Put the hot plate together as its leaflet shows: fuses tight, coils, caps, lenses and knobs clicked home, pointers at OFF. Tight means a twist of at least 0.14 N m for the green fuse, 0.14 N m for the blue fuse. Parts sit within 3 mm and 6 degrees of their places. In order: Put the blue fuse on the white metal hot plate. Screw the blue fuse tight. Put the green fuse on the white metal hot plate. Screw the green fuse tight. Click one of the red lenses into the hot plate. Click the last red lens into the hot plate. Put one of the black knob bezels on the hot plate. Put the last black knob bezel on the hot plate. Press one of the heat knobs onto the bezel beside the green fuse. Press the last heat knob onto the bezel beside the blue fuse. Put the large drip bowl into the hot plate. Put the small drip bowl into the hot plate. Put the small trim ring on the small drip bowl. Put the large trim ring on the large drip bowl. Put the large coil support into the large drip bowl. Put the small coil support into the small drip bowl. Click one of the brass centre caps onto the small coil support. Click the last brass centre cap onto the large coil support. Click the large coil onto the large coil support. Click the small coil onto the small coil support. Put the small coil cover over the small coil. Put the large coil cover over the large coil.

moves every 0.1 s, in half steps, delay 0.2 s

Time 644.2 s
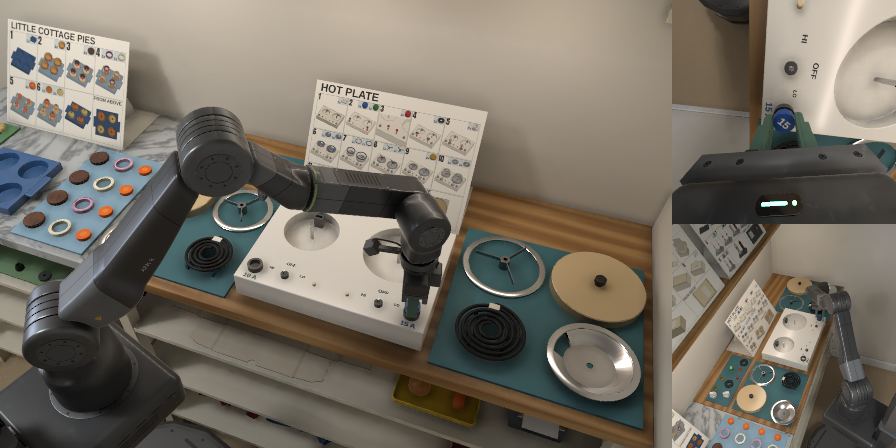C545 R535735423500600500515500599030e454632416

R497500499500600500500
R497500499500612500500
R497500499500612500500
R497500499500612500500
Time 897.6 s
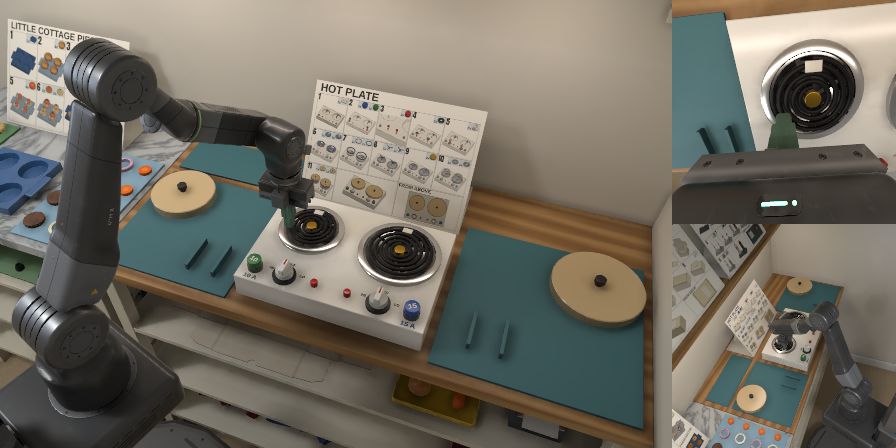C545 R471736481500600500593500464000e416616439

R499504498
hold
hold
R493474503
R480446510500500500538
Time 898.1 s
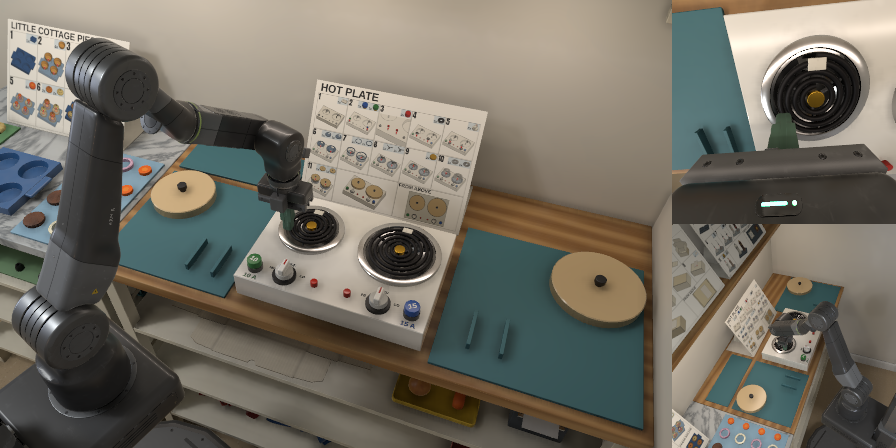C545 R471737481500600500593500464000e416616439

R455442527
R429462544
R417484556
R413496557
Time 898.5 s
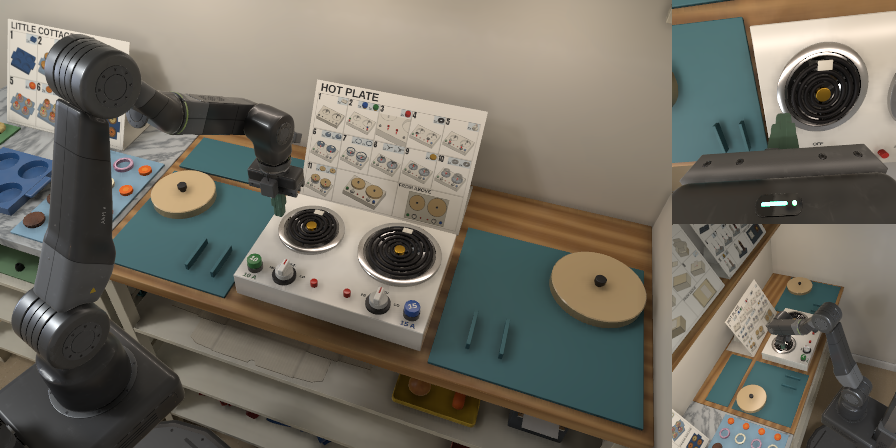C545 R462727487500600500593500464012e408612436

R412500555
R412502555
R414504555
R415504556
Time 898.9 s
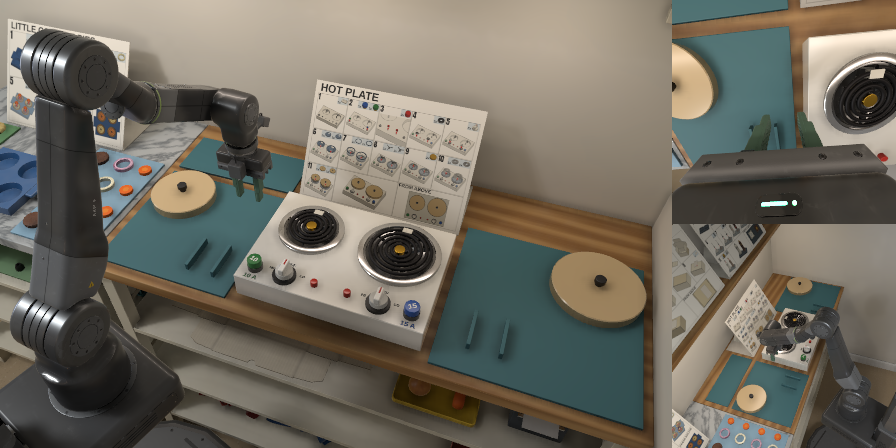C545 R444727499500600500593500464038e400612440

R413502557
R413502557
R414502555
R414504555
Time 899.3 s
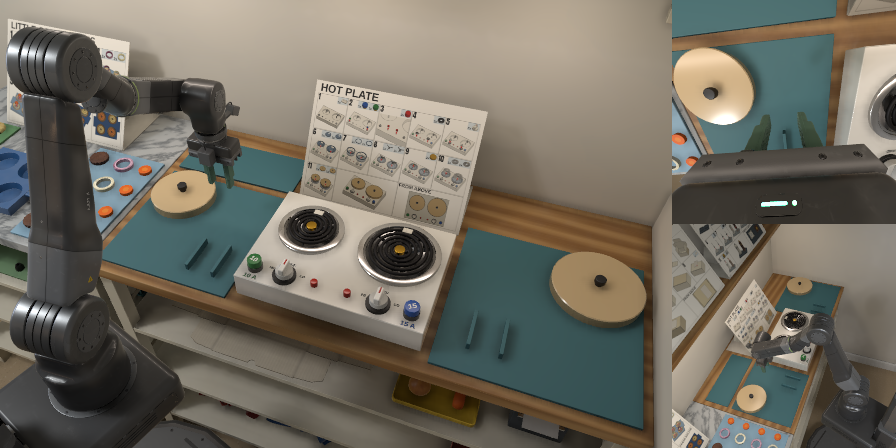C545 R423728513500600500593500464038e392613446

R414506555
R416514554
R427532547
R442550537
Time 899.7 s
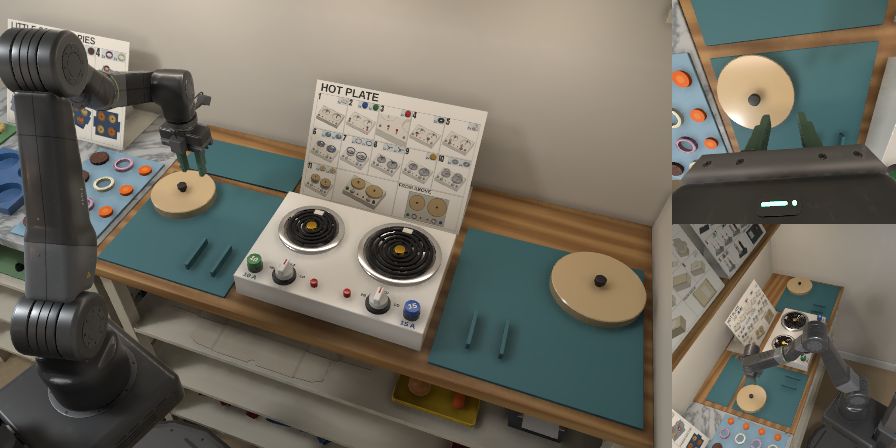C545 R405731526500600500593500464038e385616453

R467556520
R490548506
R501528497
hold
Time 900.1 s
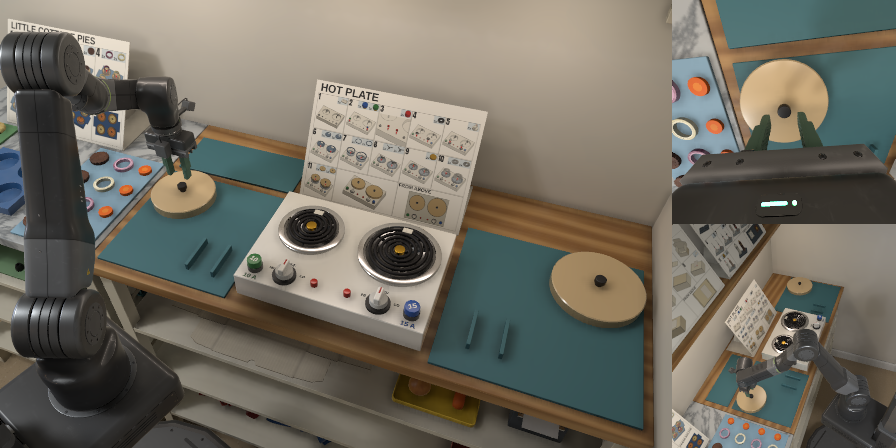C545 R399741530500600500593500464038e381622461

hold
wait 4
R502498495
hold
hold
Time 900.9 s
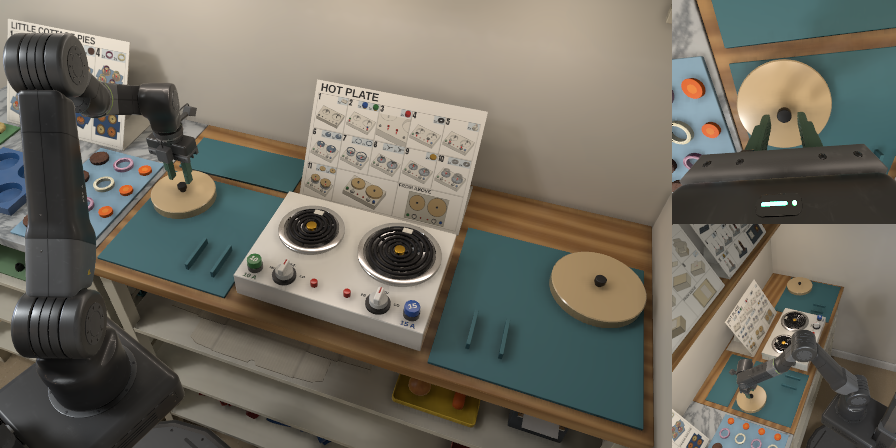C545 R399742530500600500593500464038e381623461

hold
R498506494
R497516493
R498522494
R498522496
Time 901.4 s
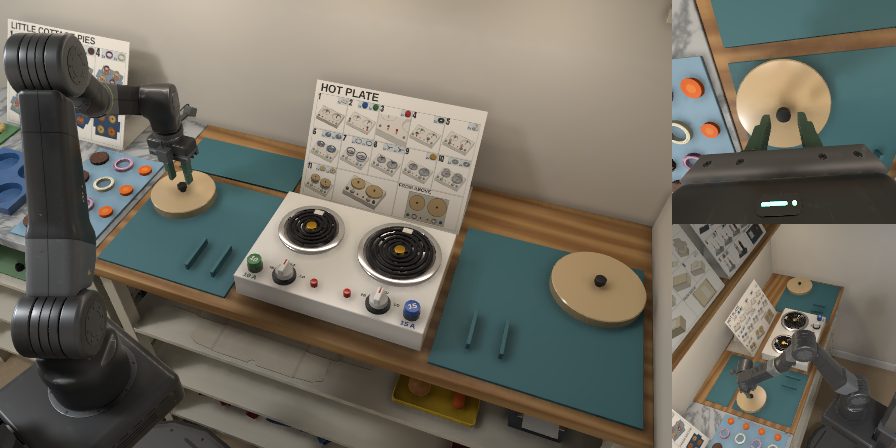C545 R399744529500600500593500464038e381623462

R499518498
R501514497
hold
hold
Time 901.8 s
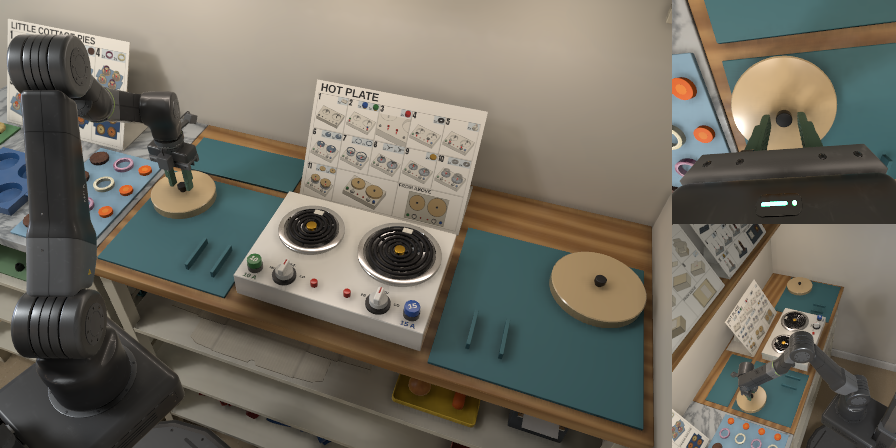C545 R399748529500600500593500464038e381625464

hold
R498498496500500500462
hold
hold
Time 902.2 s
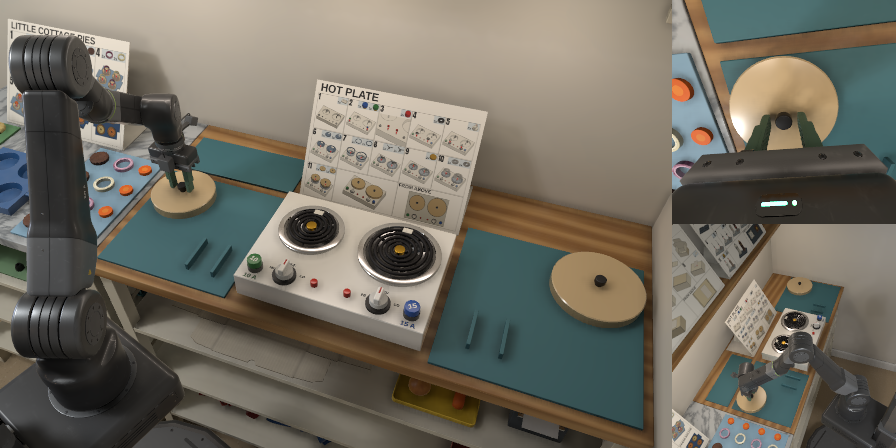C545 R399749529500600500593500464038e381625464

R501498497
hold
hold
hold
hold
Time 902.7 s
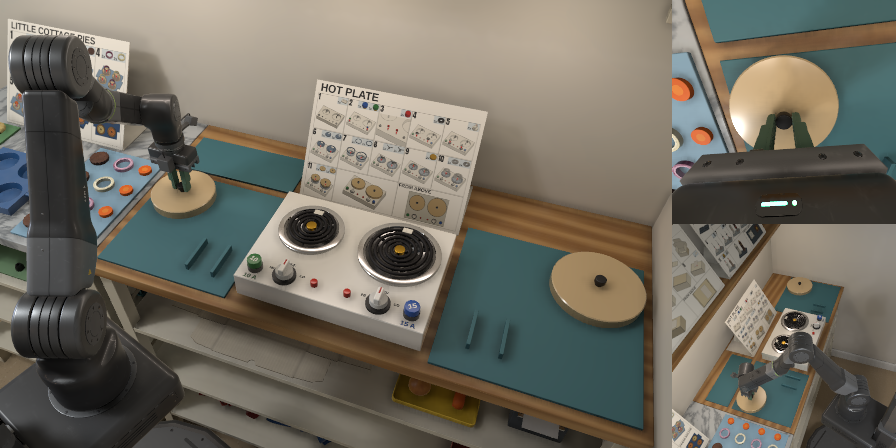C545 R399749529500600500593500464023e381625465

R501482497
R501464497
R501446497
R499444498
R499462498
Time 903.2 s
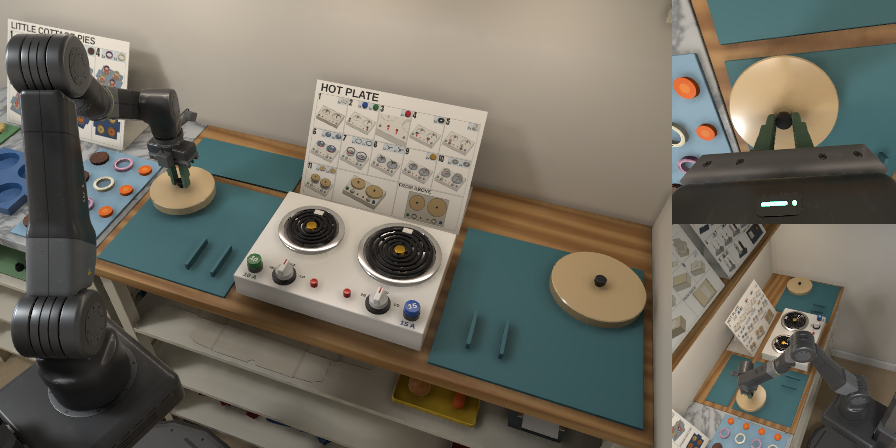C545 R399741529500600500593500464023e381622461

R500486496
hold
R501498497
R505496496
R529490482
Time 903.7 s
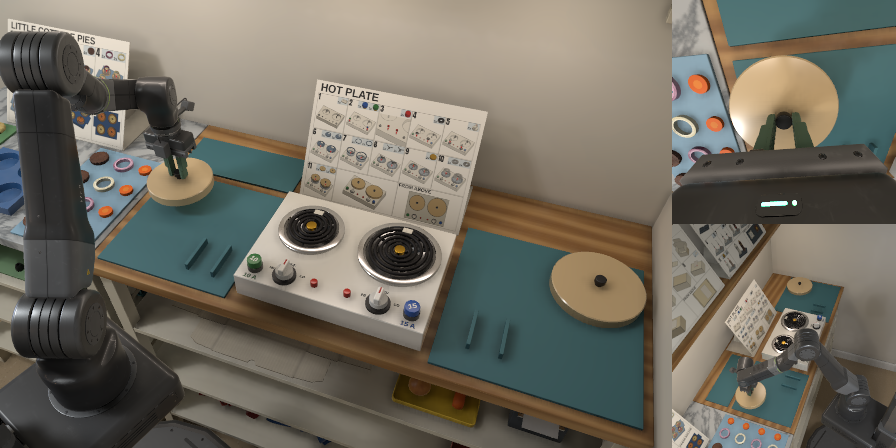C545 R399738529500600500593500464023e381620459

R557484466
R579478455
R588474451
R591474448
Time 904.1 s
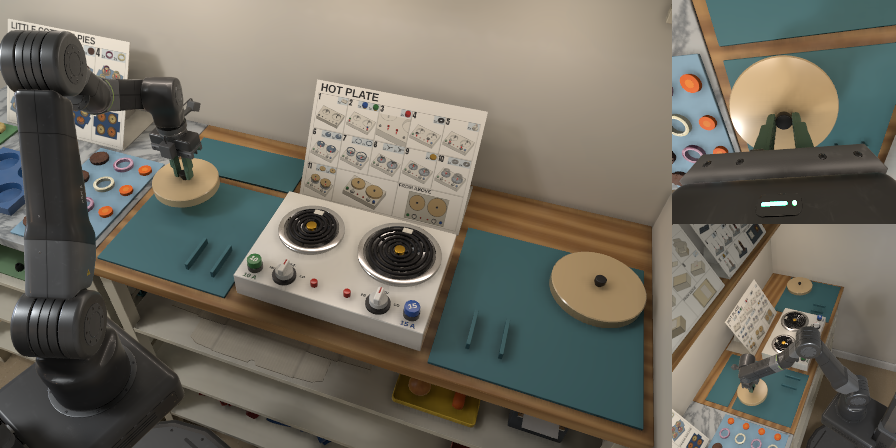C545 R409735523500600500593500464023e386618455

R592474449
R591476448
R591476448
R589474448
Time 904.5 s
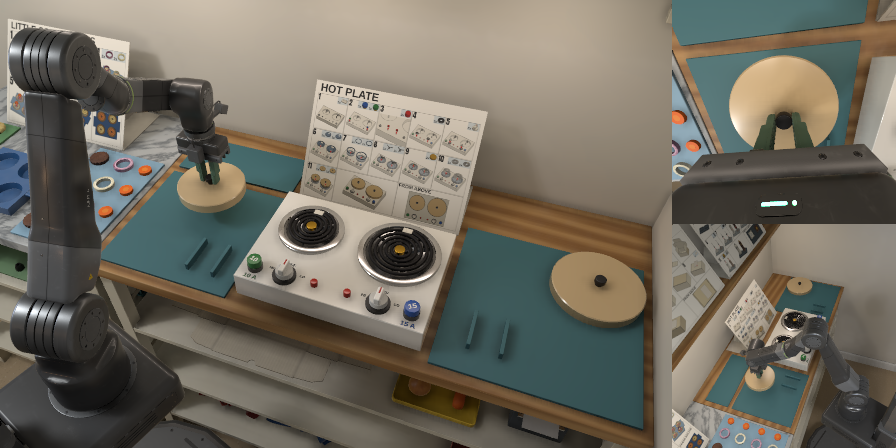C545 R429730513499600500593501464023e394614448

R590474450
R592474449
R591476448
R589476448
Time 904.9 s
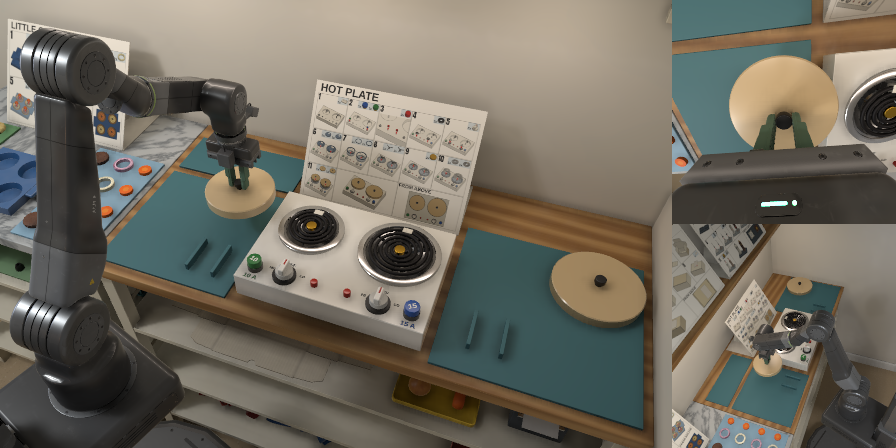C545 R446725503499600500593501464023e402613442

R589474448
R590474450
R590478450
R586494452
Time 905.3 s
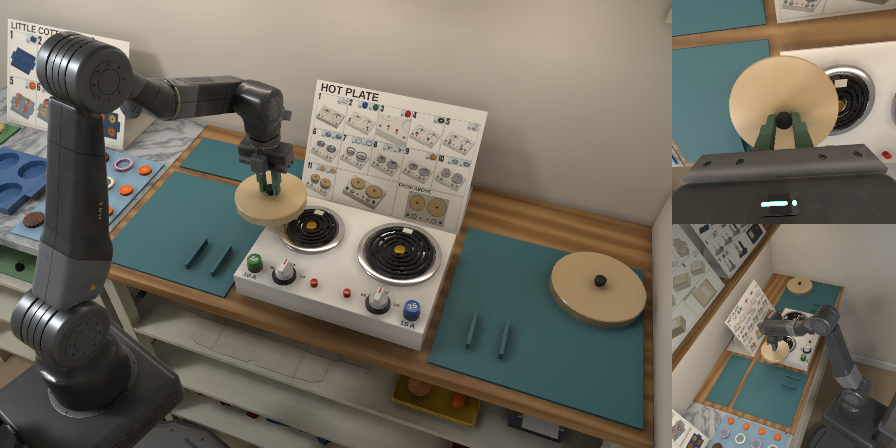C545 R468720491499600500593501464023e410613437

R577512456
R549530471
R517540489
R499528498
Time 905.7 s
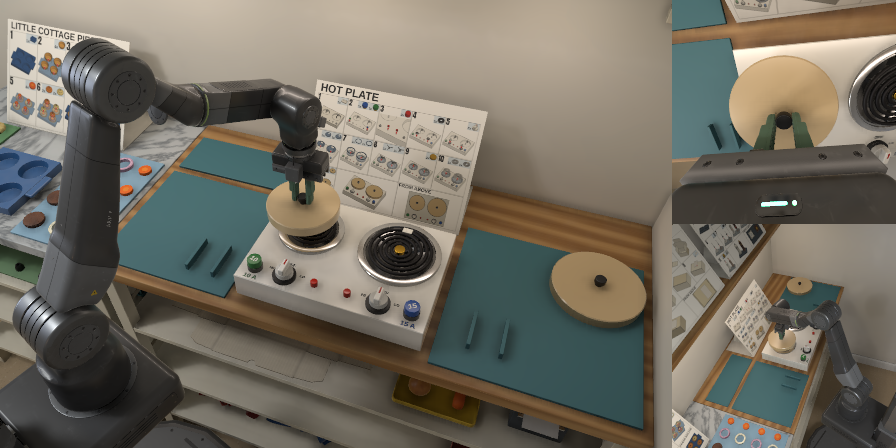C545 R484722483499600500593501464023e419616437

hold
R497498499
hold
hold
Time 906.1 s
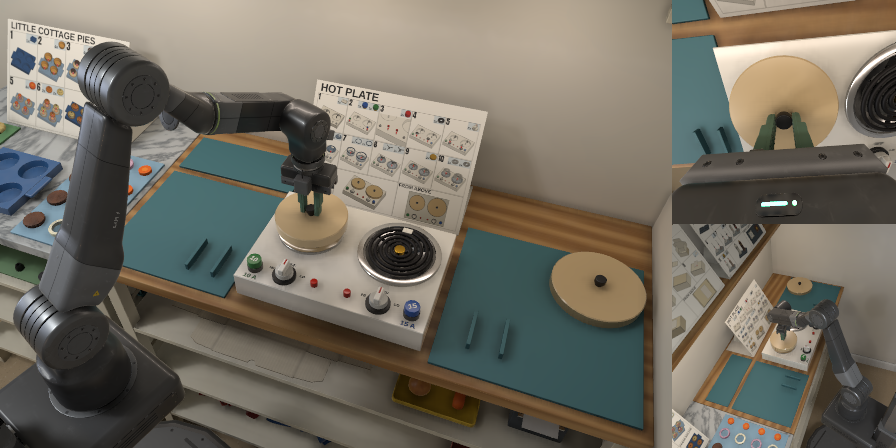C545 R484726483500600500593500464023e420617438

hold
R496498500
R496500502
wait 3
R497506497
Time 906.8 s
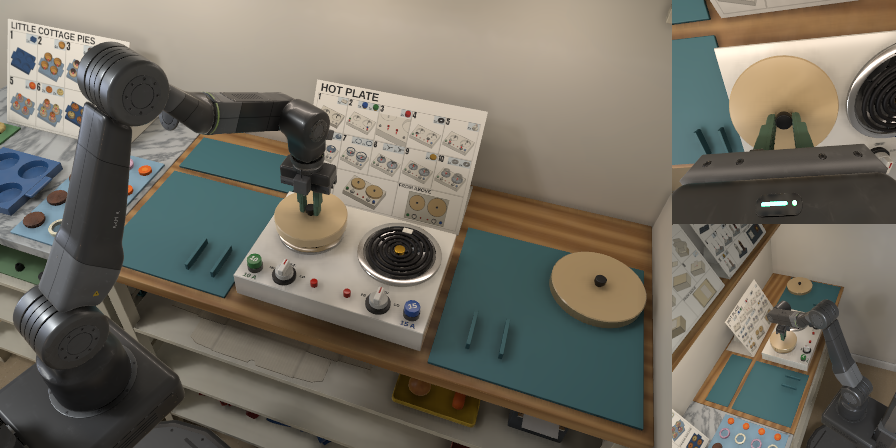C545 R484726483500600500593500464023e420617438

R498514496
R499520498
R499518498
R497518499
